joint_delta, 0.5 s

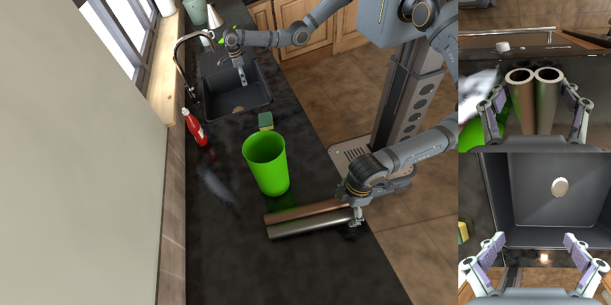R joints 55 0 58 0 -113 0, 641 -216 105, 0 0 -100, 0 -100 0, 106. L joints 2 65 81 67 -80 -9, 456 557 14, 14 -1 -99, 2 100 0, 87. Torso joints 773. Camera 653 848 783, 15 -65 -74, -94 13 -30

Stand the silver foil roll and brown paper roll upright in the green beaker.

R499501503501499500500 L628488392438350294492
